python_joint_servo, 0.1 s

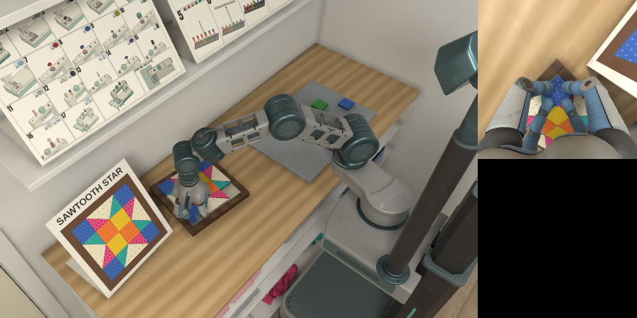R joints 15 -68 52 65 0 64 61, 524 354 60, 0 0 -100, 99 -15 0, 29, tips 0 -23 158, 24 0 158, 0 25 158, -24 0 158. Torso joints 531. Base. Camera -102 852 1229, 43 -49 -76, -76 -65 -1
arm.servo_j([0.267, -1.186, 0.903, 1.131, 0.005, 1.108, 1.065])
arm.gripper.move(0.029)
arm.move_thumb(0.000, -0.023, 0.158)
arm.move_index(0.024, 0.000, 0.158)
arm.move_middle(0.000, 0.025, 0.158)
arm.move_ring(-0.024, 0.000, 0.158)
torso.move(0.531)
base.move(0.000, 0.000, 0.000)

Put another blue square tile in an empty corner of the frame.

arm.servo_j([0.268, -1.186, 0.913, 1.134, 0.007, 1.093, 1.062])
arm.gripper.move(0.015)
arm.move_thumb(0.000, -0.019, 0.156)
arm.move_index(0.018, 0.000, 0.155)
arm.move_middle(0.000, 0.018, 0.155)
arm.move_ring(-0.017, 0.000, 0.156)
